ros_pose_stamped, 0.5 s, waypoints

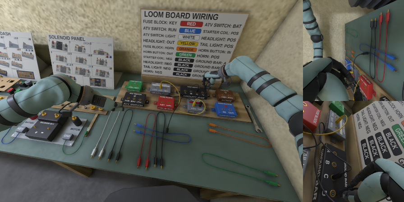R 625 -339 93, 7 -9 -99, 77 64 0, 1, tips 13 30 105, 13 48 106, 5 38 52. L 442 115 165, 58 -27 -77, 42 91 0, 12, tips 14 -22 90, 14 -57 92, 5 -36 62. Base. Head -3 43. Camera 123 -5 543, 67 -4 -75, -5 -100 0
right_pose: {position: {x: 0.6247, y: -0.3393, z: 0.0934}, orientation: {x: 0.422, y: 0.905, z: -0.023, w: 0.051}}
right_gripper: {position: 0.0009}
right_thumb: {thumb_x: 0.0127, thumb_y: 0.0297, thumb_z: 0.1046}
right_index: {index_x: 0.0132, index_y: 0.0484, index_z: 0.1058}
right_middle: {middle_x: 0.0053, middle_y: 0.0380, middle_z: 0.0523}
left_pose: {position: {x: 0.4424, y: 0.1153, z: 0.1653}, orientation: {x: 0.203, y: 0.918, z: -0.074, w: 0.331}}
left_gripper: {position: 0.0121}
left_thumb: {thumb_x: 0.0144, thumb_y: -0.0220, thumb_z: 0.0905}
left_index: {index_x: 0.0143, index_y: -0.0570, index_z: 0.0915}
left_middle: {middle_x: 0.0054, middle_y: -0.0363, middle_z: 0.0623}
base: {forward: 0.0000, left: 0.0000, turn_left: 0.000}
head: {pan: -0.052, tilt: 0.748}

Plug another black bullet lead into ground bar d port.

right_pose: {position: {x: 0.6269, y: -0.3355, z: 0.0854}, orientation: {x: 0.422, y: 0.905, z: -0.023, w: 0.051}}
right_gripper: {position: 0.0006}
right_thumb: {thumb_x: 0.0138, thumb_y: 0.0428, thumb_z: 0.1001}
right_index: {index_x: 0.0152, index_y: 0.0346, index_z: 0.1007}
right_middle: {middle_x: 0.0053, middle_y: 0.0380, middle_z: 0.0522}
left_pose: {position: {x: 0.4425, y: 0.1144, z: 0.1655}, orientation: {x: 0.202, y: 0.919, z: -0.074, w: 0.330}}
left_gripper: {position: 0.0125}
left_thumb: {thumb_x: 0.0143, thumb_y: -0.0221, thumb_z: 0.0901}
left_index: {index_x: 0.0145, index_y: -0.0573, index_z: 0.0917}
left_middle: {middle_x: 0.0055, middle_y: -0.0364, middle_z: 0.0624}
base: {forward: 0.0000, left: 0.0003, turn_left: 0.000}
